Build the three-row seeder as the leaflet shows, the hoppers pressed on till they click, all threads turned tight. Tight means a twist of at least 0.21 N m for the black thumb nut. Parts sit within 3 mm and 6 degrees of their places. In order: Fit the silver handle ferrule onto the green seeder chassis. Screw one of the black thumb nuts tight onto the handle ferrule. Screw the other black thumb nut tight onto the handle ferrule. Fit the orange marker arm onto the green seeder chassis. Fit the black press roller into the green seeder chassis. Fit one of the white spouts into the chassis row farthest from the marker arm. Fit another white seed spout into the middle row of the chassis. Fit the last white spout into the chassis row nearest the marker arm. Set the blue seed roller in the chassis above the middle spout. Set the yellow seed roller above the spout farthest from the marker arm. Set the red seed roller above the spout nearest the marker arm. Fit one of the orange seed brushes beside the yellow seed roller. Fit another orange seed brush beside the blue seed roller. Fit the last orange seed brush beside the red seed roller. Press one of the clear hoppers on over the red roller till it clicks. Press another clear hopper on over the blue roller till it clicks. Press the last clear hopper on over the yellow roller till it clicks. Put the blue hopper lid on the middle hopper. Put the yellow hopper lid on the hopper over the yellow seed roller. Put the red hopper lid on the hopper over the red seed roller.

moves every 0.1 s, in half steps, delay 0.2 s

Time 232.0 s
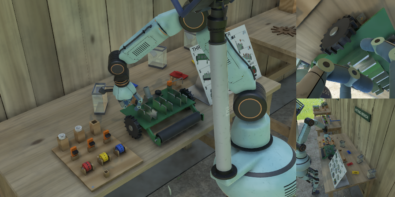C533 R465729578507598520539479590046t500529602i529517647m472515647e532620556

R379516460499432509500
R377516459501432508500
R379516460504432508500
R377516459507432510500
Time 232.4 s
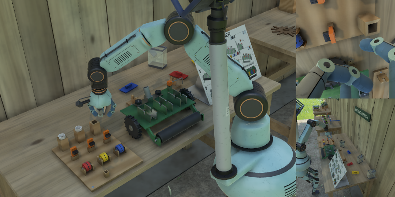C533 R437732569492598518490481598046t500529602i528516647m472516647e519631553

R381516460509436511500
R397514466509444509500
R423510474508456506500
R456506486505474506500
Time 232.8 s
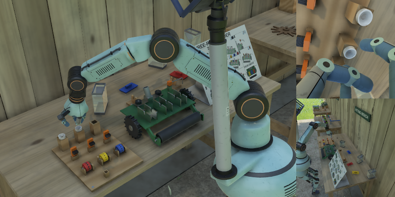C533 R412736561479596517448474581046t500528602i528516647m472516647e506646548

hold
hold
hold
R491524499500502500500
